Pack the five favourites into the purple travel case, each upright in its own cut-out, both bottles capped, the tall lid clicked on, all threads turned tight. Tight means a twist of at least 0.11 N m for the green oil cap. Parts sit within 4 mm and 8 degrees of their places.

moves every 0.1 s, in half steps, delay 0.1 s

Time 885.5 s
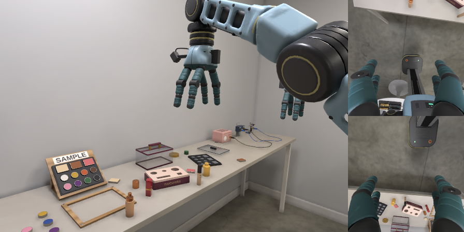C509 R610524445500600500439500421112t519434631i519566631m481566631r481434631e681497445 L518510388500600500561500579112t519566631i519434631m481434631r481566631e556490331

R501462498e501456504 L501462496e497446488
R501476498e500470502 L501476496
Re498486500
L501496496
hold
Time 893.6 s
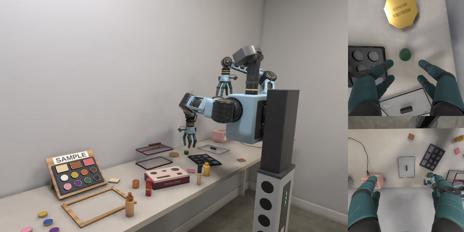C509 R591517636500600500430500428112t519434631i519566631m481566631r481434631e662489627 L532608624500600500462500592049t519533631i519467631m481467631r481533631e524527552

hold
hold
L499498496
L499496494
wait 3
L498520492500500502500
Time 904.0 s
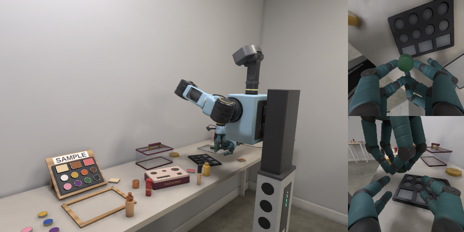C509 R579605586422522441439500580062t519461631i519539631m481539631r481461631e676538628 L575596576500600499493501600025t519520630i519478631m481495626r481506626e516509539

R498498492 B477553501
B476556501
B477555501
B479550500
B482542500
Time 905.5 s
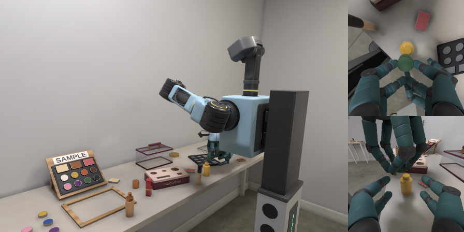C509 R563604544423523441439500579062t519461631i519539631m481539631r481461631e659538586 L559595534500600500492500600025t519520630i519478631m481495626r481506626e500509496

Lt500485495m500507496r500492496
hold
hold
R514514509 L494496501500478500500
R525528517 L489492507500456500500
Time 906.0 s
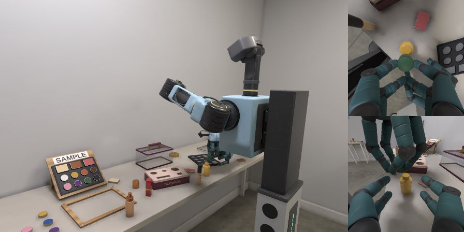C509 R563604544423522441439500579062t519461631i519539631m481539631r481461631e659538586 L559595534500600500492500600025t519520630i519478631m481494626r481506626e500509496

R510542508 L485488514500430500500
R488544491 L481486517500414500500
R479534482 L477486518500406500500
L476486518500402500500
L476488518500402500500
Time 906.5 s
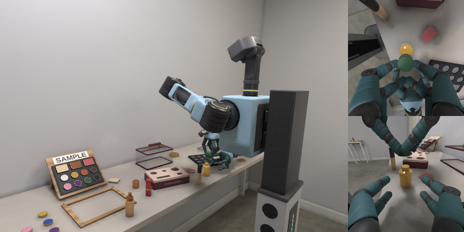C509 R563612544423522440439500579062t519461631i519539631m481539631r481461631e655541588 L555593538500600500443500582025t519520630i519478631m481494626r481506626e500507495

L477490518500402502500
L477494518500402502500
L477500518500404500500
L481514515500418500500
L484524510500436500500
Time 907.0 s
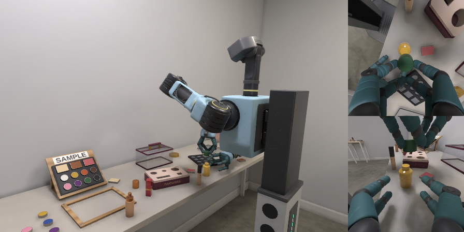C509 R563612544423522441439500579062t519461631i519539631m481539631r481461631e654542588 L550592542500600500404500526025t519520630i519478631m481494626r481506626e500504494

L491522506502462500500
hold
hold
L499500496500498500500
hold
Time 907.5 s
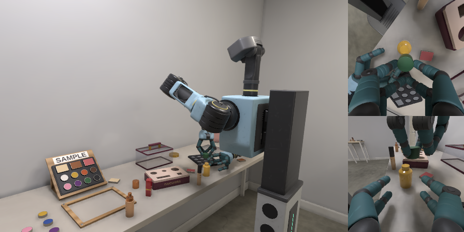C509 R563612544423522441439500579062t519461631i519539631m481539631r481461631e654542588 L549595543500600500400500504025t519520630i519478631m481494626r481506626e501504495

hold
hold
hold
R499498496
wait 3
R486504485 L504506489
R470510470 L506514480
R455514459 L508520471
R448516455 L505522470498500499500
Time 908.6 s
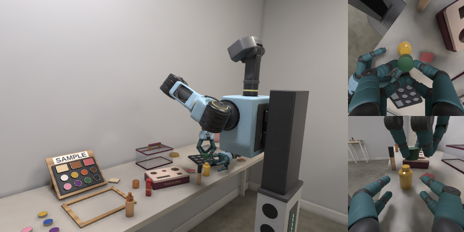C509 R561613542423522441439500579062t519461631i519539631m481539631r481461631e652543589 L549596542500600500400500504025t519520630i519478631m481494626r481506626e501504495

R448516455 L505524478
R453514460 L503526487
R468510470 L501528494500500500500
L501528496
L500520498
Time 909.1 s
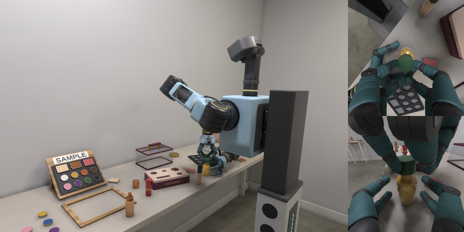C509 R551616534423522440439500579062t519461631i519539631m481539631r481461631e643551591 L550601538501600499400501504025t519520630i519478631m481494626r481506626e501506496

hold
hold
hold
Rt500512500i500488500m500488500r500512500
hold
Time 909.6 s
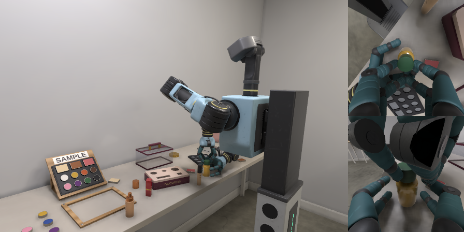C509 R550616533423523441439500579061t519461631i519538631m481538631r481462631e643552591 L550604539501600499400501504025t519520631i519479631m481494626r481506626e501507496

Rt500512500i500488500m500488500r500512500
Rt500512500i500488500m500488500r500512500
Rt500512500i500488500m500501500r500512500
Rt500504500i500499500m500498500r500501500
Rt500507497i500487496m500485496r500513496
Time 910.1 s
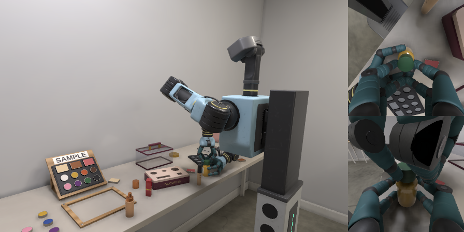C509 R550616533423523441439500579032t519477632i519526632m481529632r481476632e643551591 L550604539501600499400501504025t519520631i519479631m481494626r481506626e501507496

Rt500514493i500473489m500471489r500524490
Rt500520491i500466484m500465485r500531485
Ri500468486
L503502495500514502500
Rt500518493 L505502497500540502500
L511502493500574500500
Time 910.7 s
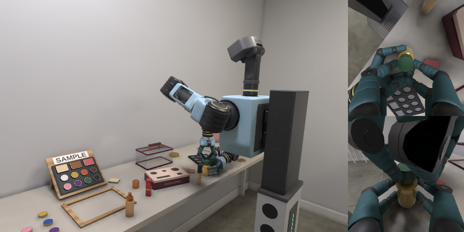C509 R550616533423523441439500579029t519479630i519524631m481526631r481477631e643552591 L550604539501600499400501505025t519520631i519479631m481494626r481506626e501507497

L515502492500604500500
L518502488500626500500t500485495i500526489m500507497r500493496
L517502484500636500500
L516502480502642500500e499510502
L511502477502642500500
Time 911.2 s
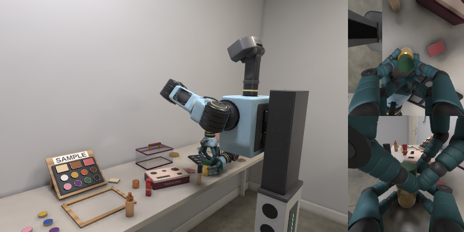C509 R550616533423523441439500579029t519479630i519524631m481526631r481477631e643552591 L553604537500600498426501568025t519520631i519479631m481494626r481506626e501510498

L509502475502642500500
L502502473500642500500
L498502474500644500500
L494502475500644500500
L490502476500642500500
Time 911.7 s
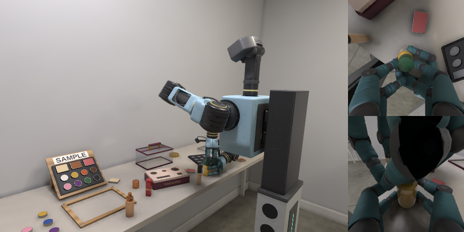C509 R550616533423523441439500579029t519479630i519524631m481526631r481477631e643551591 L555604533499600499527501596025t519520631i519479631m481494626r481506626e498512496

L487502478500642500500
L483502481500642500500e480504484
L480502484500642500500t500485495i500524490m500506497r500494497e479500482
L477502489500642500500e479500482
L476502493500642500500
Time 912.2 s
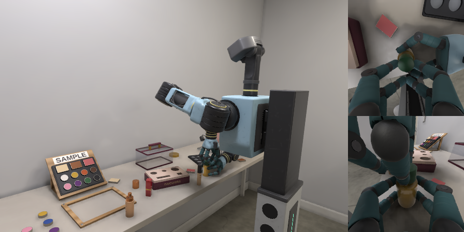C509 R550616533423523441439500579029t519479630i519524631m481526631r481477631e643551591 L552604529499600501592501539025t519521631i519479631m481494626r481506626e495513494

L477502497500644500500
L478502501500644500500
L479502507500642500500
L482502510500642500500
L485502514500642500500
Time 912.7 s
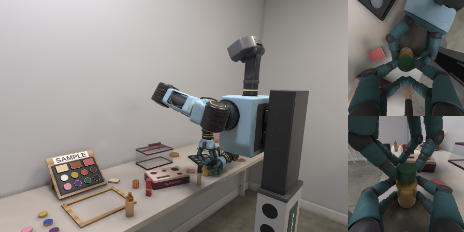C509 R550616533423523441439500579029t519479630i519524631m481526631r481477631e643551591 L548604530500600502582501443025t519521631i519479631m481494626r481506626e491514491

L488502517500644500500
L492502518499644502500e501508504
L496502519500642502500e506510509
L500502518500632502500e509508510
L503502514500616500500
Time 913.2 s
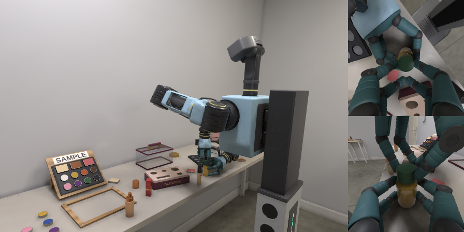C509 R550616533423523441439500579029t519479630i519524631m481526631r481477631e643551591 L545604534501600501497501400025t519520631i519479631m481494626r481506626e491516491

L504502509500586500500
L503502503500552500500
hold
hold
hold
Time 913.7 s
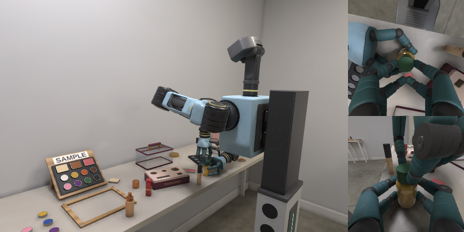C509 R550616533423523441439500579029t519479630i519524631m481526631r481477630e643552591 L546604536502600500444501417025t519520631i519479631m481494626r481506626e491518492

hold
L497500497500496502500t500489497i500519494m500505498r500495498
L497500495500488502500t500496499i500506498m500502499r500498499
L496498491500466502500t500501500i500499500m500499500r500501500
L495498487500442500500t500504500i500497500m500497500r500503500
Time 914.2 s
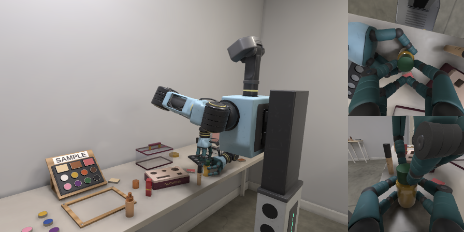C509 R550616533423523441439500579028t519479630i519524631m481526631r481477630e643552591 L546604536501600501446501416027t519520631i519477631m481494626r481507627e491518492

L495496481500412500500t500506500i500496500m500495500r500505500
L498496476500386500500t500511500i500490500m500482503r500517503
L502494475500370500500t500507500i500490500m500481504r500518504e499482494
L507494476500362500500i500494499m500483503r500516503e503478497
L511494477500360500500i500501500m500490502r500510502
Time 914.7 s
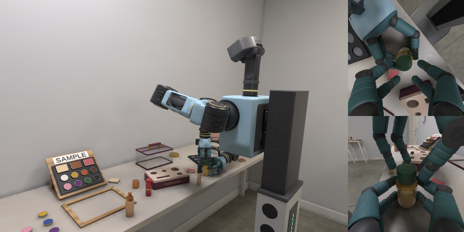C509 R550616533423523441439500579028t519479630i519524631m481526631r481477630e643551591 L546604533501600501513501401047t519531631i519467631m481478629r481523630e490516490

L515496478500360500500
L519498483500360500500m500497501
L522500487500358500500
Rt500517494i500469485r500530486 L522500491502358500500r500501500
L523500494502358500500
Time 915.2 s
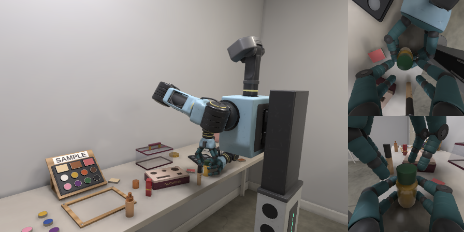C509 R550616533423523441439500579028t519479630i519524631m481526631r481477630e643552591 L549603529499600501590501457045t519531631i519469631m481470631r481530631e492513491

L524498498502360500500e523490517
L524498505500360500500
L523500509500360500500
L517500512502362500500
L513500513502376500500
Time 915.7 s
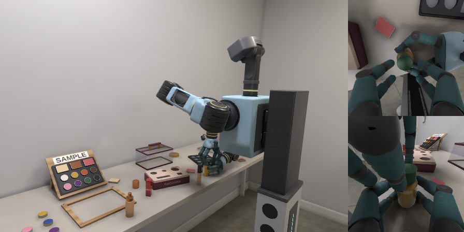C509 R550616534423523441439500579028t519479630i519523631m481526631r481477630e643551591 L554603530498600500585501552045t519531631i519469631m481470631r481530631e497512495

L509498512502398500500
L506500507500434500500r500502500
L502500501500466500500r500501500
L501500498
hold
